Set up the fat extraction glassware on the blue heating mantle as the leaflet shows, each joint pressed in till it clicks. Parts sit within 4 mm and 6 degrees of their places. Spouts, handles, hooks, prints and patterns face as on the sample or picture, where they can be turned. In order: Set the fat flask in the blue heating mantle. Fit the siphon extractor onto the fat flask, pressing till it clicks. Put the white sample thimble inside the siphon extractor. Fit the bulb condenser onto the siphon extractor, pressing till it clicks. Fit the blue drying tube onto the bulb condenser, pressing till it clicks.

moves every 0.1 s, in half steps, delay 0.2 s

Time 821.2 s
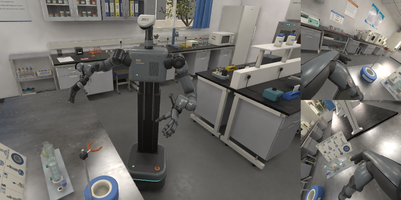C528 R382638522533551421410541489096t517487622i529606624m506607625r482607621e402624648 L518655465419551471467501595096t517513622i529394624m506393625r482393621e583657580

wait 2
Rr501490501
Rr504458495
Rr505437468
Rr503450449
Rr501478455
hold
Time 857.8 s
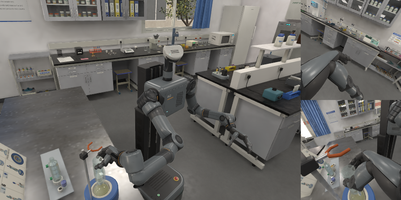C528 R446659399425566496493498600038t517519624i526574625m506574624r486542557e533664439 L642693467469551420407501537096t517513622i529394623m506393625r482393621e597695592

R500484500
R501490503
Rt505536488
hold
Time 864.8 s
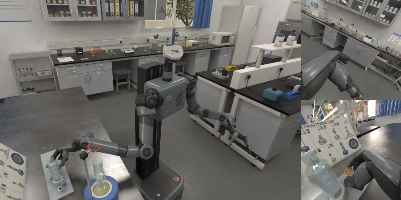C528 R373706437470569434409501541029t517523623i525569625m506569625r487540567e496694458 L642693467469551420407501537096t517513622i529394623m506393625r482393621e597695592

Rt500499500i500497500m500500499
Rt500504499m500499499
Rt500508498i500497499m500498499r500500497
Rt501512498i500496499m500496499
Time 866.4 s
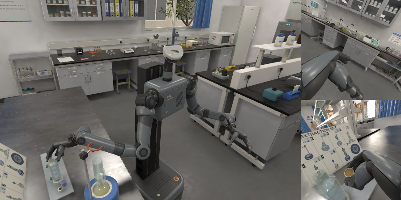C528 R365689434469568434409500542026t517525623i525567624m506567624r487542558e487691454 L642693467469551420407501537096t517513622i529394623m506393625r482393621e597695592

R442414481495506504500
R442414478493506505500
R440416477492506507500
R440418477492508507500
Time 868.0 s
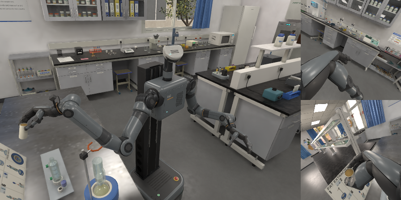C528 R371622417445547431421497561026t517525623i525566624m506567624r487542557e471670437 L642693467469551420407501537096t517513622i529394623m506393625r482393621e597695592

R607484498493506505500e561530505
R607486498494506503500e560526507
R607488498494506503500e558526511
R606488500493506505500e556526514
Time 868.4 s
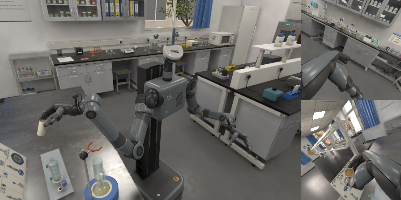C528 R395618417439540432425497566026t517525623i525566624m506567624r487542557e484677438 L642693467469551420407501537096t517513622i529394623m506393625r482393621e597695592

R607490498493506505500e554526518
R610492498494506503500e551524523
R608496497494506503500
R607500498493506505500
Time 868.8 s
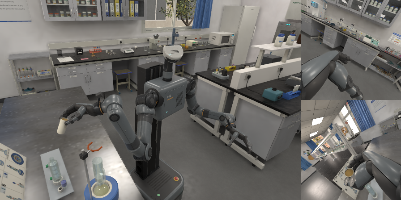C528 R419615417434534433428498570026t517525623i525566624m506567624r487542557e495682442 L642693467469551420407501537096t517513622i529394623m506393625r482393621e597695592

R608504497494506506500
R608510494495506504500e537522536
R604522492494506503500e531526544
R597538488494506503500e527530555
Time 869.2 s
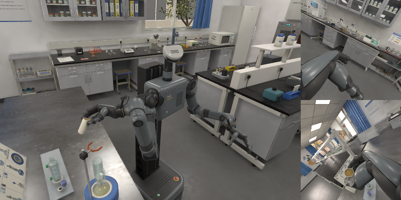C528 R442616416429527435432499574026t517525623i525566624m506567624r487542557e505687450 L642693467469551420407501537096t517513622i529394623m506393625r482393621e597695592

R572564484496506503500e513538573
R543586480496504503500
R515590472
R495578468500502500500
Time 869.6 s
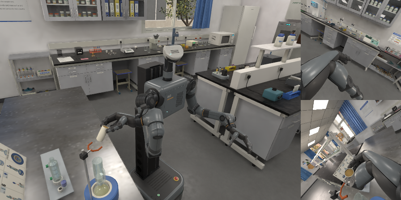C528 R456628413426523437435500576026t517525623i525566624m506567624r487542557e508695465 L642693467469551420407501537096t517513622i529394623m506393625r482393621e597695592

R481554467t502510498m500494498r500501499
R477530472
R483514484
R496504495
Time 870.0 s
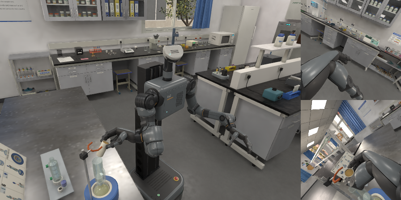C528 R452640406425522438436500577025t518524623i525566624m506566624r486543556e505698472 L642693467469551420407501537096t517513622i529394623m506393625r482393621e597695592

hold
hold
hold
hold
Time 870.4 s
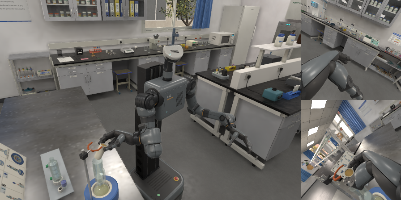C528 R452641406425523438436500577025t518524623i525566624m506566624r486543556e505698472 L642693467469551420407501537096t517513622i529394623m506393625r482393621e597695592

R495504497505500491500
R490508493508500484500
R489510492511500483500
R489508492512500486500
R489506492513500484500
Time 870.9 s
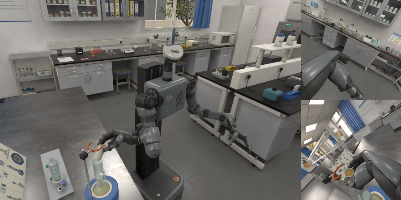C528 R451642405428533439436502577025t518524623i525566624m506566624r486543556e508696468 L642693467469551420407501537096t517513622i529394623m506393625r482393621e597695592

R490504490517498482500
R490500490518498478500
R488502489519500476500
R486504488521500477500
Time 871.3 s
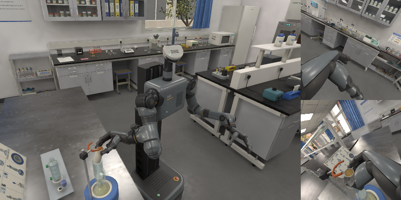C528 R449644403433547443436501577025t518524623i525566624m506566624r486543556e511692459 L642693467469551420407501537096t517513622i529394623m506393625r482393621e597695592

R485508490521500477500
R489510492518500480500t500510498i500495499e515470463
R492514494513500484500e527474476
R497514496507500490500e521486491
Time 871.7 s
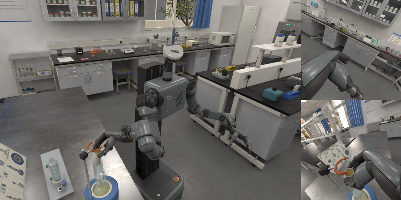C528 R446647400444568453436501577025t518524623i525566624m506566624r486543556e513685449 L642693467469551420407501537096t517513622i529394623m506393625r482393621e597695592

R500512500t500507499i500496500m500496499
Rt500502500i500499500m500499500
Rt500499500i500501500m500501500
R500500500m500501500
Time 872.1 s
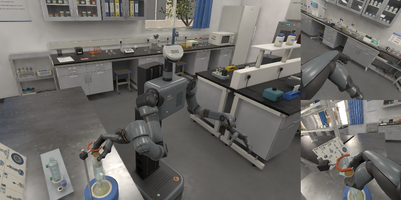C528 R446649400447572455436501577027t517524624i525567625m506567624r486543556e516684449 L642693467469551420407501537096t517513622i529394623m506393625r482393621e597695592

Rt500499500i500502500m500502500
Rt500498500i500503500m500502500
R500500500t500494500i501507500m500507500r500499502
Ri501508500m500508500r500499505
